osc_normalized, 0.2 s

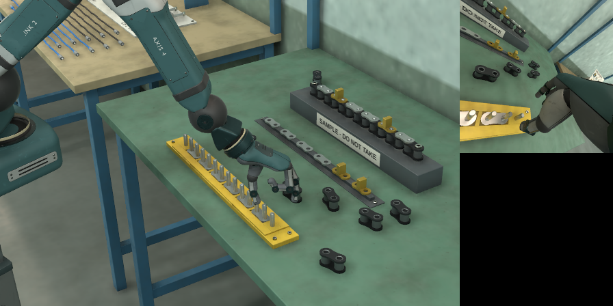R 408 -431 86, 1 -7 -100, 65 -76 6, 41, tips 15 9 125, 15 86 126, 6 44 74. Base. Camera -566 -1304 950, 60 62 -50, 70 -72 -5

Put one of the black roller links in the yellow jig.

[-0.052, -0.270, -0.033, -0.064, -0.112, -0.163, 0.36, 0.000, -0.003, 0.000, 0.003, -0.005, 0.000, 0.000, 0.000, 0.000, 0.000, 0.000, 0.000]
